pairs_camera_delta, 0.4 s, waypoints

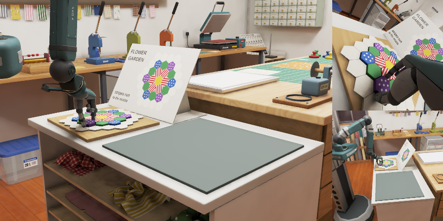R -271 33 1302, 8 94 33, 38 -33 87, 28, tips 15 16 125, 16 74 126, 7 44 65. Base. Camera 399, -1 -97 -25

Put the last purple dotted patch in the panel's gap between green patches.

position x=+0 y=+0 z=+0 rotation rx=-0.1 ry=+0.1 rz=+0.0 grip=+7 thumb thumb_x=+0 thumb_y=-5 thumb_z=+0 index index_x=+0 index_y=+6 index_z=+0 middle middle_x=+0 middle_y=-1 middle_z=+8 | base forward=+0 left=+0 turn_left=-0.1
